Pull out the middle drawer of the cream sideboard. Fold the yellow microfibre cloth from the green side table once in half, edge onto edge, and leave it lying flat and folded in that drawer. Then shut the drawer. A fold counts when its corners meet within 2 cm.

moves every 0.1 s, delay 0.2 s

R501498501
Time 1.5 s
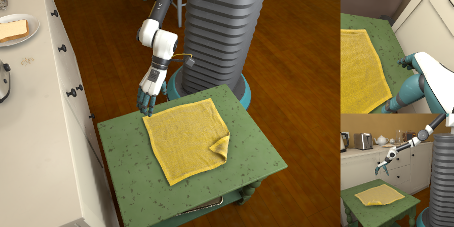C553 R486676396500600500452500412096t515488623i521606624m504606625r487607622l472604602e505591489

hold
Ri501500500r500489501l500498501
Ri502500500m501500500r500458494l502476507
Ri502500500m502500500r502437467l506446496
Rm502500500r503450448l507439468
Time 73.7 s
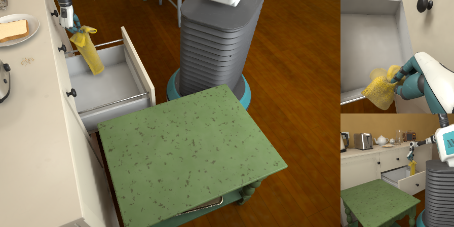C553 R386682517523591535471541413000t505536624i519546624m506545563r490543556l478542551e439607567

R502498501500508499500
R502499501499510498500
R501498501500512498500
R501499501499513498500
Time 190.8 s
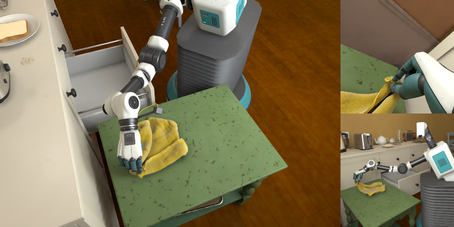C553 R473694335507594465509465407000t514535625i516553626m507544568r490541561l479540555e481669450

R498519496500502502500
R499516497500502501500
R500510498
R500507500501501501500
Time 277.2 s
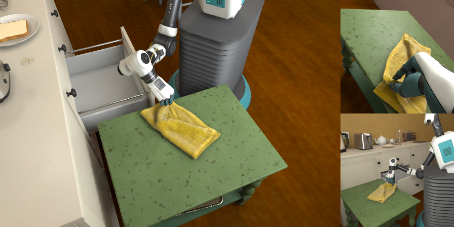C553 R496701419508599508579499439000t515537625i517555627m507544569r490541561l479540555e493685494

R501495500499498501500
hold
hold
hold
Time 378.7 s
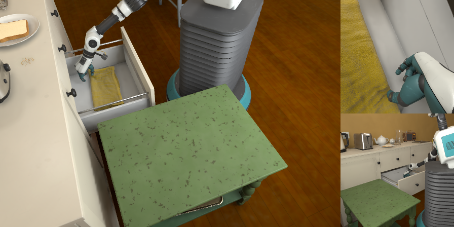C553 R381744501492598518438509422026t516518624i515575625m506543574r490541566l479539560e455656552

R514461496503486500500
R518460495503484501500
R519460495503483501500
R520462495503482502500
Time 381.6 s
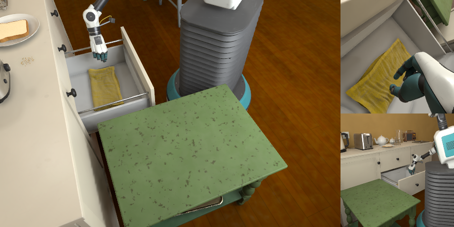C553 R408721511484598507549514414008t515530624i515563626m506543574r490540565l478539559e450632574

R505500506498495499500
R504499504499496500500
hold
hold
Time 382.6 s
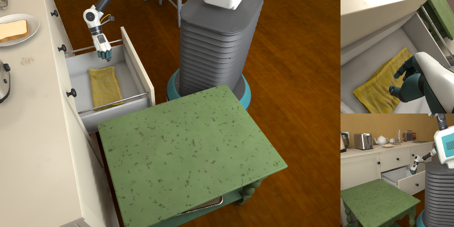C553 R411722514486599501559509420008t515531625i515563626m506544574r490540566l478539560e451633575

R508459482484492491500t500506500i500493500
R512454478480491490500t500505500i500494500
R517456477478490490500t500506500i501494499
R524461477476491491500t500504499i501494498
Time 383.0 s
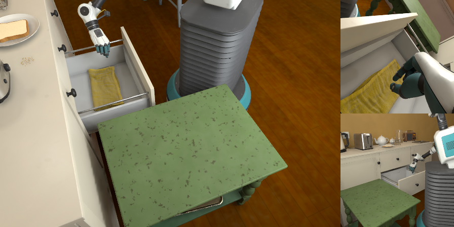C553 R413708507499598481567487427000t515538625i516554626m506544574r490540566l478539560e448626575

R531467477475492492500t501512495i502486495m500500498r500500499l501500498
R539473477475494493500t501514494i502485494m500500497r500500497
R545478476475496493500t500505498i501495498m500500497l501501497
R550483478476498494500m500500497r500500497
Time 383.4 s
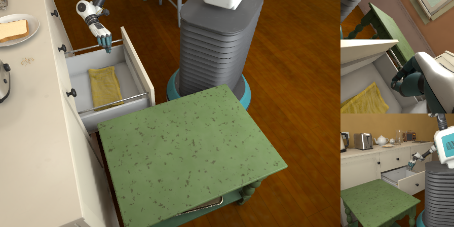C553 R424695496513587452571458444000t515541624i517551625m506544572r490540565l479539558e447622576

R554487480477500496500t501504499i501496499m500500497r500500497l500500498
R556490483479503498500m500500497l500500498
R558494486480506500500t501503499r499501498
R560500491483511504500
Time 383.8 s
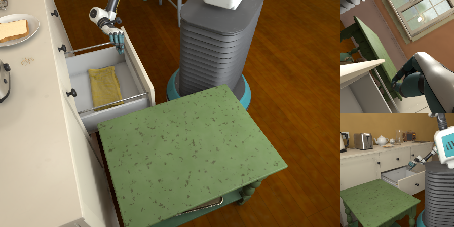C553 R444690487518568428568439460000t515540624i517552626m506544569r491540561l479540555e452625581

R560505495487514508500
R554511501494516513500
R546516505499518517500
R534520510505517519500i500497499
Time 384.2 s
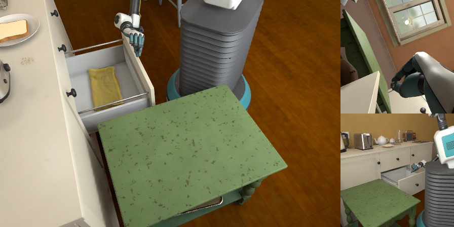C553 R466692484499554416567438459000t515539624i517551625m506544568r490541560l479540555e470634593

R524524511509516519500t500504498
R512531511513515518500i501497499
R504539509514515516500
R497544505515514513500
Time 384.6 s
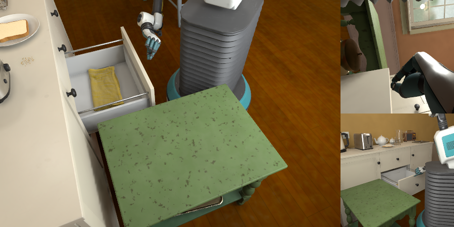C553 R474701488466557425568461439000t515539624i517550625m506544568r490541560l479540555e496641600

R494543502515513509500
R494535500512510505500i500499499
R496525500508507503500
R498512499
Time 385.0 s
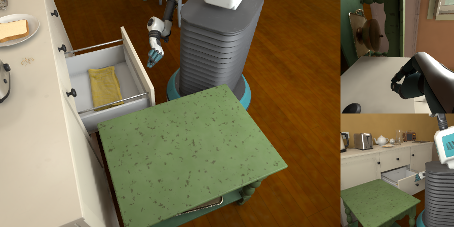C553 R472718490446563445560483422000t515538624i518549625m506544568r490541560l479540555e513651595

R499504499502501501500t500504499
hold
hold
R501498500i500501500
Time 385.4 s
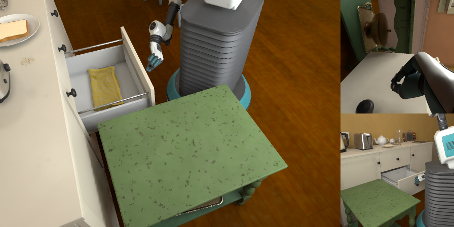C553 R471722490443564449558487419000t514538624i518548625m506544568r490541560l479540555e515654593

Rr500500501
Rm500500501
R499499499
R493499497t500504498
R486498494
R481498492
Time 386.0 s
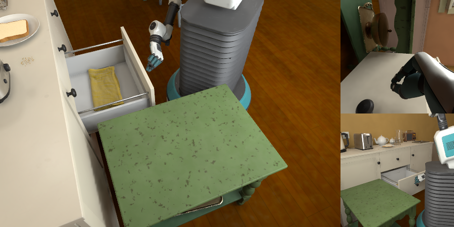C553 R471722490443564449558487420000t514537624i518548625m506544569r490541561l479540555e514654593

R480498492
R480499492
R479499491t499508497i501496498
R474499488t500517493i503485492m500500499r500501499
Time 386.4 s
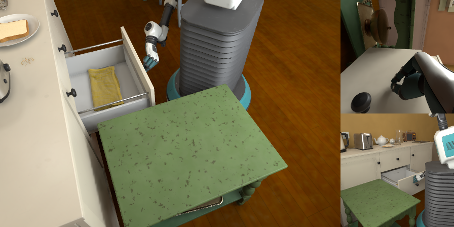C553 R464722488443564448558487420000t516539623i518549625m506544569r490541561l479540555e506655592

R470499487t501525487i505477486m500500497r500501498l500501498
R463499483t501524488i506478487r500501497
R457499481t500514493i504486492m500500497l500501498
R453498479t498503498i503494498m500500497r500501497l500501498
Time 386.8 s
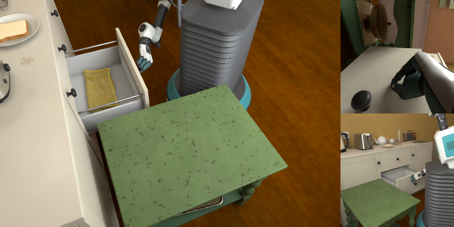C553 R454722484443564449558487420000t517542622i517550625m506544567r490541560l478541554e496657588

R452498479t497490502i501506502m500500509r500498508l501498507
R452498479t497490502i501506503
R452498479t497490502
R452499480t496490502i499501500l500500502
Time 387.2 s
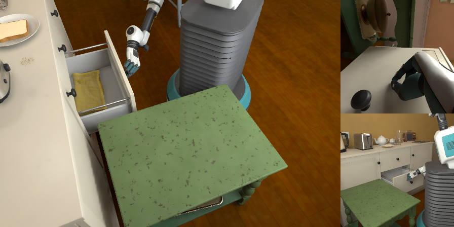C553 R438722477443564448558487420000t518541621i518554626m507543570r490540562l479540556e484660580

R452499480t496490503i499498499
R452499480500500500500t496487503i499497499
R452499481t497498500i502487495m500500498r500501498l500500498
R452499481t499510496i504477489m500500497r500500497
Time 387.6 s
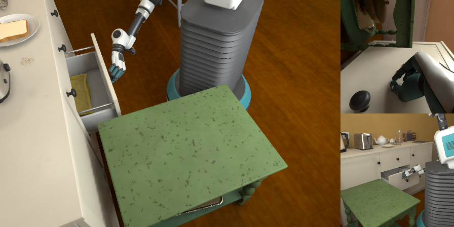C553 R420722469443564448558487420000t518539621i517556626m506544575r490540566l479539560e474663568

R453499481t500516494i505474486m500500497r500500497l501500497
R456498482i504478488m500500497r500500497l501501497
R460498483i505478488m500500497r500500497
R468498487m500500497r500500497l500500498
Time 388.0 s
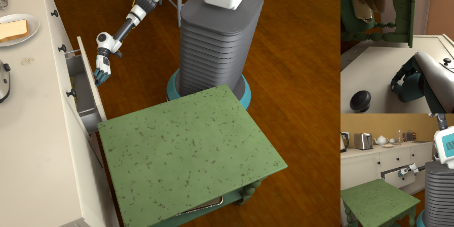C553 R402722462444564448558486420000t518540620i517548624m507544572r490540563l479539557e467665552

R477498490t500515494i505477488m500500497r500500497l500500498
R483498493m500500497l500500498
R485498493i505476487m500500497r500501497l500501498
R485498493t500516494m500500497l500501498
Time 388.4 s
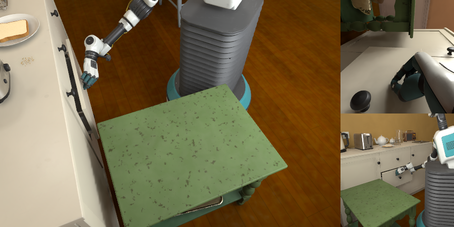C553 R391722458444565448558486420000t518541620i517548624m507544568r490540560l479540554e462665541

R485498493t500517494i505475487m500500497l500501498
R486498494m500501498r500501499
R488498494t500517493i505474486m500501498l500501499
Rt497497503i500502500m500499511r500499509l501498508
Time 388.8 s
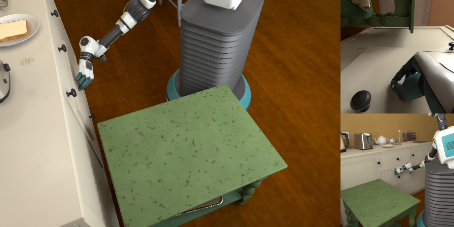C553 R386722455444564448558487420000t518541621i517549625m507544564r490541557l478541552e459663533

hold
Rt496498503
Rt496498503i500498500l500500502
Rt495499502
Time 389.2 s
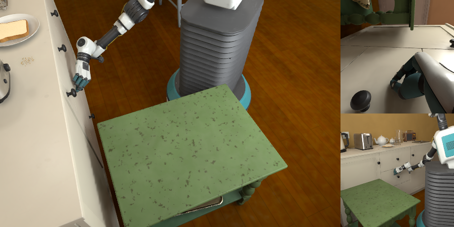C553 R384722455444565448558486420000t519542622i517553626m507543573r490540565l479539559e458662531

R504497500t495499501
R513497504t496503499i502488496m500500499
R525494509t496497501i501495499
R535491514t497475504i498520503
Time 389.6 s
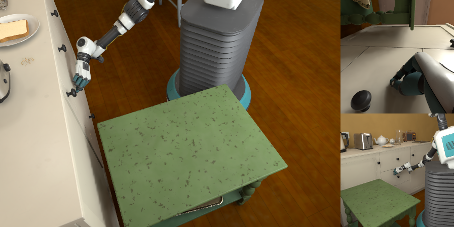C553 R384722455444565449558487420000t518543624i516554626m507543574r490540566l479539559e459663534

R540487517t498455501i498544500m500500501
R542486517t499451497i499547497
R543485517i500533495
R543485516
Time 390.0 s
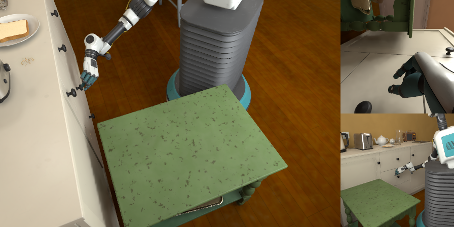C553 R397719460443564449558487420037t515511628i515583628m507543574r490540566l479539559e465664553

R538486514
R530489511
R519492507
R509496504
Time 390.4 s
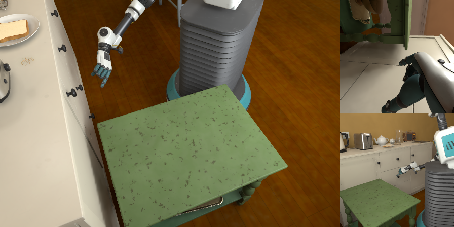C553 R412714466443564449558487420072t515488623i515606624m507543575r490540566l479539559e469659569

hold
hold
hold
hold
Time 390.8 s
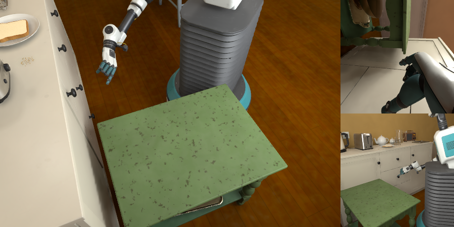C553 R416713467443564448558487420072t515488623i515606624m507543575r490540566l479539559e469658571

hold
hold
hold
hold
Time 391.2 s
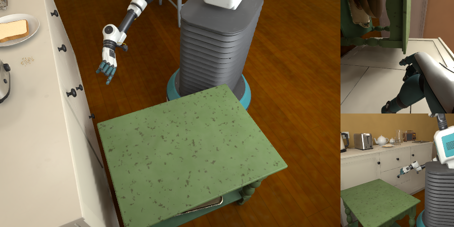C553 R415713467443564448558487420072t515488623i515606624m507543575r490540566l479539559e469658571

hold
hold
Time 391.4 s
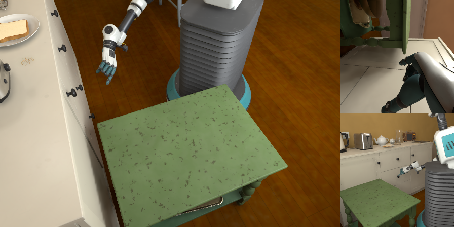C553 R415713467443564448558487420072t515488623i515606624m507543575r490540566l479539559e469658571

hold
hold
hold
R501498500
done
